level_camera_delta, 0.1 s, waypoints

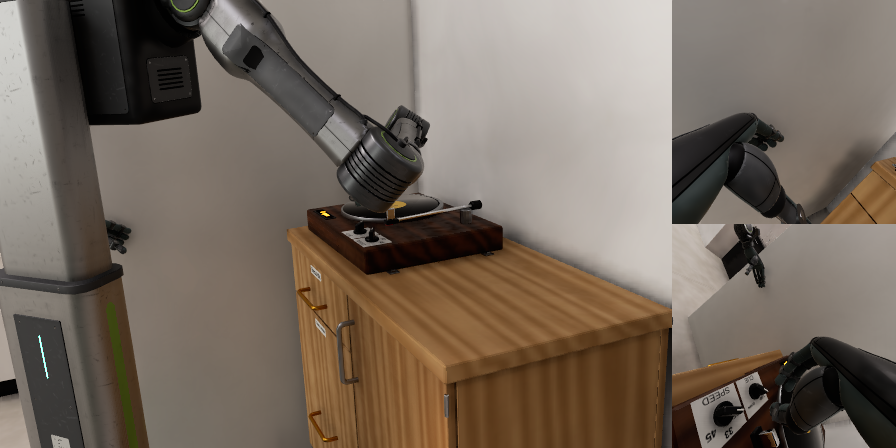R 49 355 1503, 8 90 42, -76 -22 61, 26, tips 18 34 148, 28 78 149, 8 78 149, -12 48 79, -25 46 71. L -596 461 1693, 82 53 22, 21 8 -97, 114, tips 18 13 147, 25 -124 148, 5 -124 149, -15 -125 145, -33 -123 122. Camera 499, -2 26 97, 100 7 0

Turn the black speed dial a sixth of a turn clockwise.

R502500466486455484499t500500500i501501500m500500499r500501499l500500499 L499500500500500500500
